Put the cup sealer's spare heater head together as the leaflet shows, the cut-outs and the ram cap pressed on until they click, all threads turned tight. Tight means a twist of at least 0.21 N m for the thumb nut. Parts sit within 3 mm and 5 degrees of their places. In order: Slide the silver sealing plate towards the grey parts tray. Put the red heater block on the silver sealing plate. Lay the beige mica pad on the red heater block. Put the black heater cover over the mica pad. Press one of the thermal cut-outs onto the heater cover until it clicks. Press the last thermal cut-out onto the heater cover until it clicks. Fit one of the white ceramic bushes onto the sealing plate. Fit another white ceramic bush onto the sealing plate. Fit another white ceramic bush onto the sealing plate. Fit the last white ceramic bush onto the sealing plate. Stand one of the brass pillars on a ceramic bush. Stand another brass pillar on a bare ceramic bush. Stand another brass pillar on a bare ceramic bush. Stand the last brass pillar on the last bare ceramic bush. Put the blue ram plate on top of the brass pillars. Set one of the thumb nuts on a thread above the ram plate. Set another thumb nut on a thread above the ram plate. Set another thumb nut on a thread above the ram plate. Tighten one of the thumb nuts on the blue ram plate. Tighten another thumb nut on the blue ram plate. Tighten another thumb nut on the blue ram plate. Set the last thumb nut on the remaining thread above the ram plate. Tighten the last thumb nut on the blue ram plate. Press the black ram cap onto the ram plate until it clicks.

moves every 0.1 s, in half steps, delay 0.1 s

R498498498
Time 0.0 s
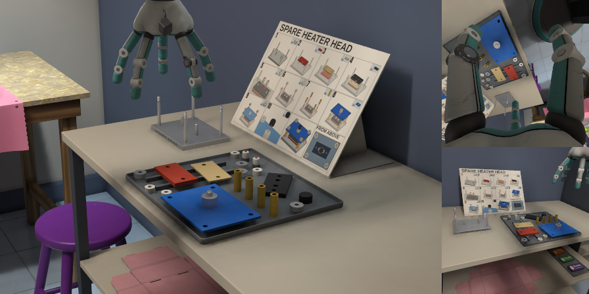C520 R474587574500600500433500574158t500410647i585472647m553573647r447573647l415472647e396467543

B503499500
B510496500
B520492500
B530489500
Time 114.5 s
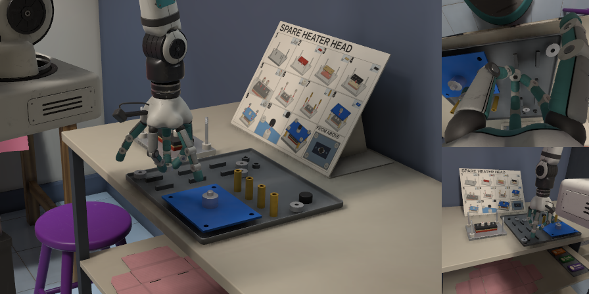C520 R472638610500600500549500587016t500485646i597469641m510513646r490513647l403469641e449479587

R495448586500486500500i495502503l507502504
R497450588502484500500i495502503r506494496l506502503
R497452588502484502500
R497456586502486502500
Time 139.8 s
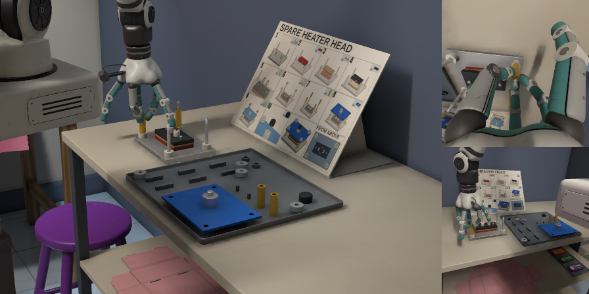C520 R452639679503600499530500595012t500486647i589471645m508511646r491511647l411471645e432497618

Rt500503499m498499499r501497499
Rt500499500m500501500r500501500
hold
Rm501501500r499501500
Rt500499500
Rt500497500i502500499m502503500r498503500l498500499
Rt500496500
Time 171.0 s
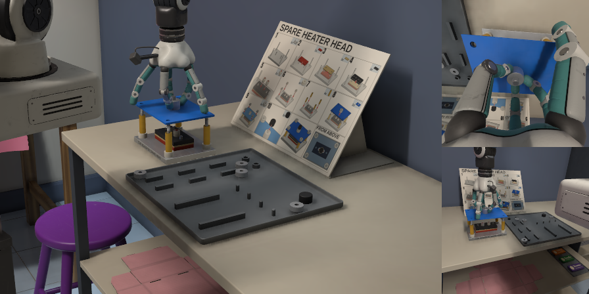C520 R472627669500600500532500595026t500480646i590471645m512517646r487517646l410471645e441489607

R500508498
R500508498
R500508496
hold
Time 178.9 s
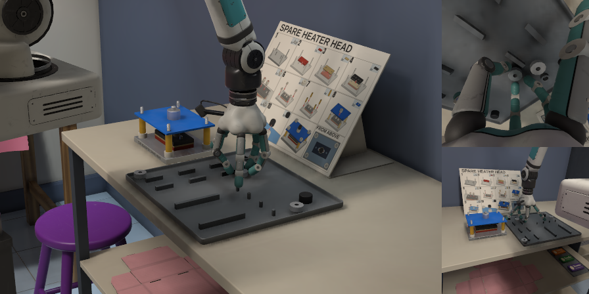C520 R512651623500600500597500524034t500475647i612464630m514520647r485520646l388464630e471499593

hold
hold
hold
Rt500504500m498497500r502498500
Rt500506500m497496500r503496500
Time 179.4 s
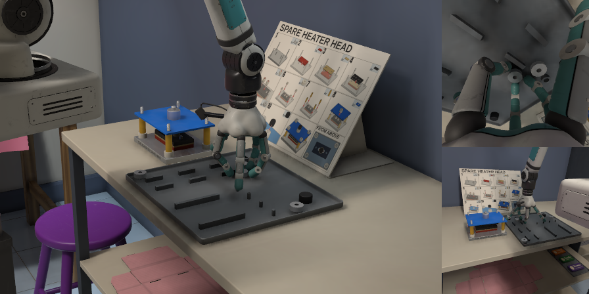C520 R512651623500600500597500524033t500476647i612464630m514520647r486519647l388464630e471500593

Rm497496500
Rt500506500m497495500r503496500
Rt500501500m497495500r501500500
Rt500503498m499498498r502498498
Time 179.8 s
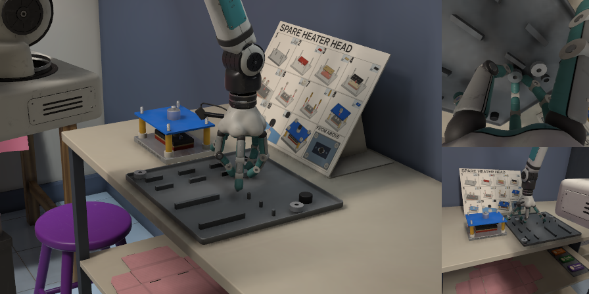C520 R512651623500600500597500524024t500480648i612464630m511516648r488517647l388464630e471500593

Rt500507496i498501502m497496497r504495497l502501502
Rt500508496i494502506r504494497l506502505
R500494498i492502507m496496497l508503507
R500486498i493502506
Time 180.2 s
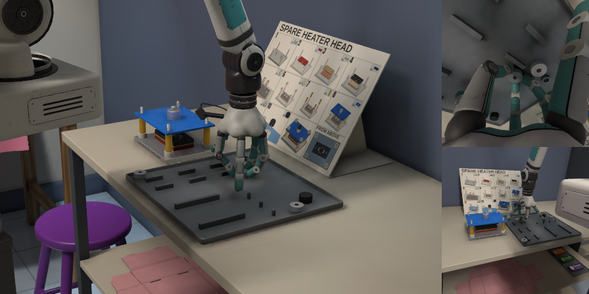C520 R512651623500600500597500524023t500481647i607465634m511515647r488516647l393465635e471500593

R500472498i494502505l506502505
R500458498i495502504
R492442506500502500500
R479428517
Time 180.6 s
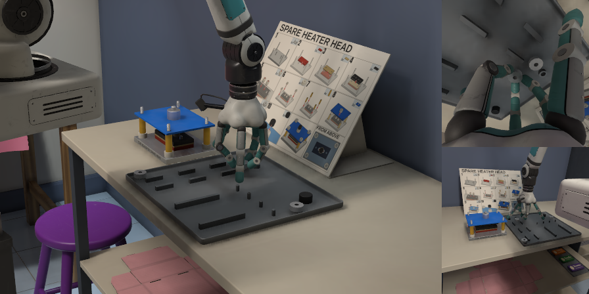C520 R511643624500600500597500523023t500481647i601467639m511516646r488516647l399467639e467494590

R464424534500506500500
R451432549500508500500i499500501l501500501
R444446561498510502500
R442456572500510502500t500508496m496495497r505494496
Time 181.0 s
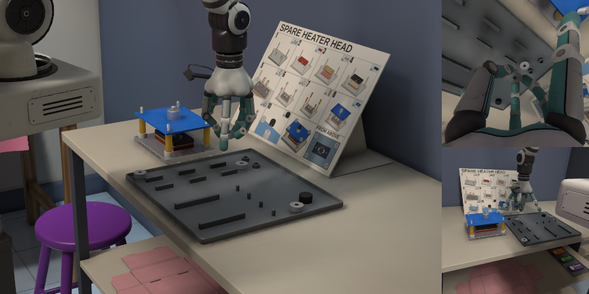C520 R501629634500600500598500518023t500481647i600468640m511515646r488516647l400468640e456485591

R442464578500510500500t500509496r505493496
R443468580500510500500m495494497
R445474581500510502500
R449478585502512502500t500509495m495494496r505492495
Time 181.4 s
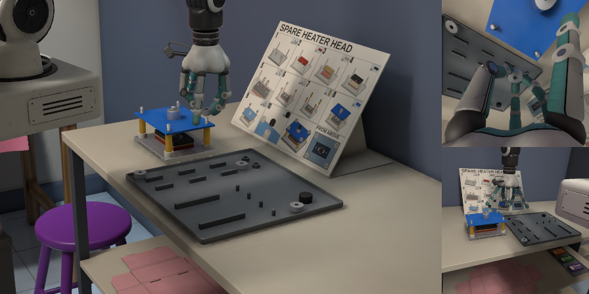C520 R489622651500600499599500510022t500482647i599468640m511515646r488516646l401468641e448484596

R453484589502512500500
R457486591502510500500r505492496
R461490592502510500500
R466494594502512500500
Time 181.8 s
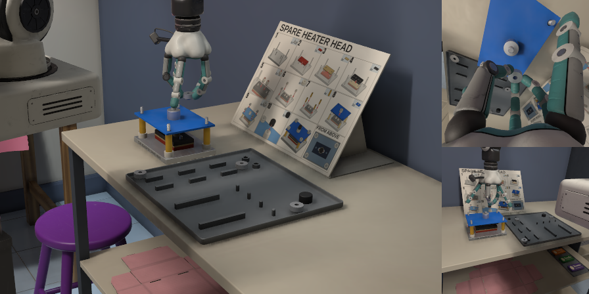C520 R479620671501600500600499502022t500482646i599468640m511515646r488516646l401468641e443488605

R471500590500510502500
R477504580500508502500
R484510561502508500500
R490514541
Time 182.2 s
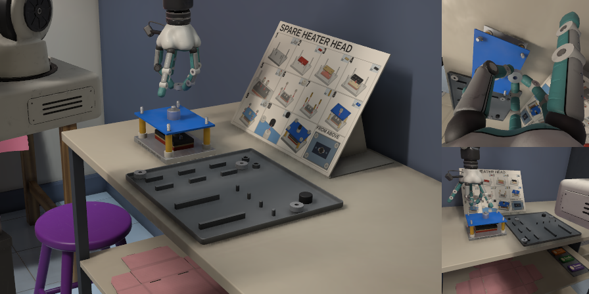C520 R473621688500600499600500495022t500482646i599468640m511515646r488516646l402468641e441496614

R495510520502502500500
R498504506
hold
hold
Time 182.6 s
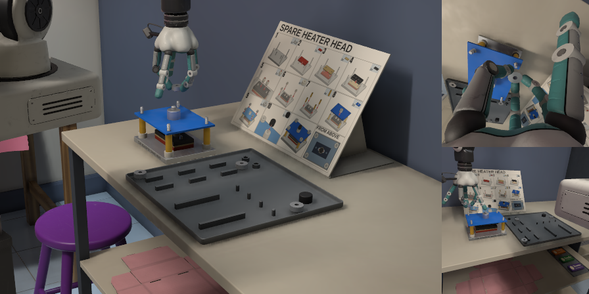C520 R473623691500600500600500494022t500482646i599468640m511515646r488516646l402468641e441499616

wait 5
Rm495495497r506492495
hold
hold
R500510498
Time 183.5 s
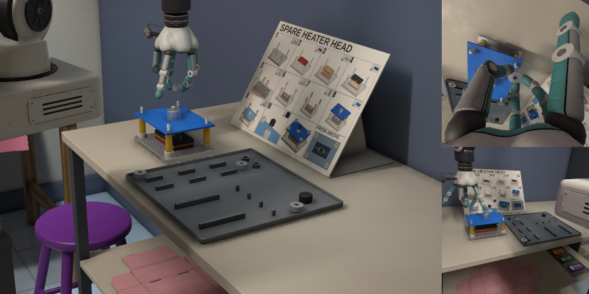C520 R473623691500600500600500494022t500482646i599468640m511516646r488516646l402468641e441499616

R502524498
R502526498
R500520498
R500514496
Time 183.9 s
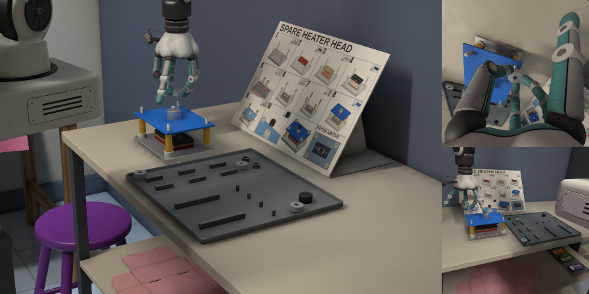C520 R473627692500600500600500494022t500482646i599468640m511516646r488516646l402468641e442502618

R500512496
R500512496
R500512498
R500512498
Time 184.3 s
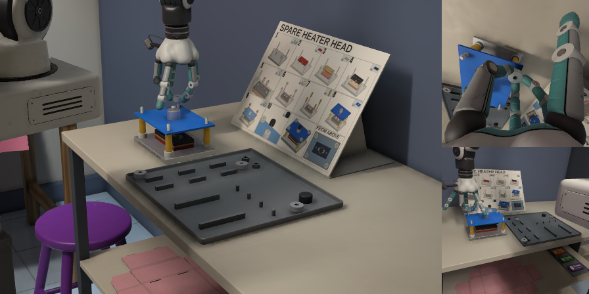C520 R473631692500600500600500494022t500482646i599468640m511516646r488516646l402468641e442504619

R500510498
hold
hold
Rt500507496m495496497r505494496l499500499
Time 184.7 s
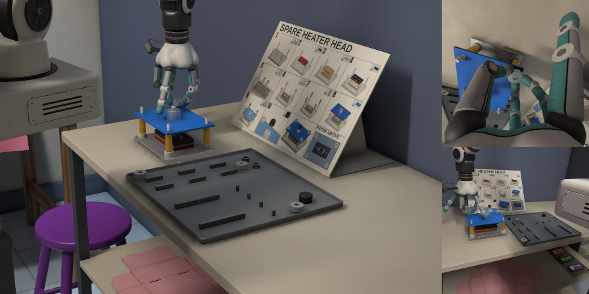C520 R473633692500600500600500494022t500482646i599468640m511516646r488516646l402468641e442504619

Rt500503499m498498499r502498499l499500500
Rt500499500m500501500r499500500
hold
Rt500499500m501501500r500501500
Rm501501500r500501500l501500501
Rt500498500m502502500r499503500l500500501
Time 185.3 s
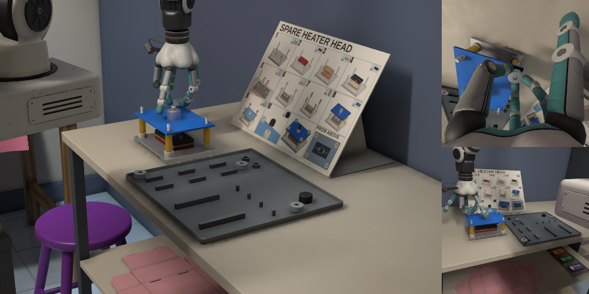C520 R473633692500600500600500494026t500480647i599468640m512517646r487517647l401468641e442505619

Rt500496500m502503500r498504500
Rr498502500
Ri506498495r499501500l494498495
R500496496t500499500i507498495m501501500l489496491
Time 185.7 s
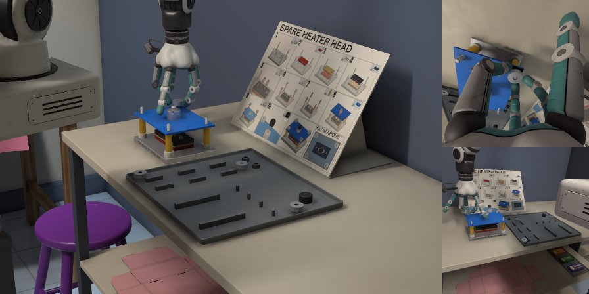C520 R473633692500600500600500494032t500476647i600467640m514519646r485520647l402468641e442505619

R500478496i508498494
R502456494i509497493l491497493
R516450467500492500500
R534462434500482500500l496499497
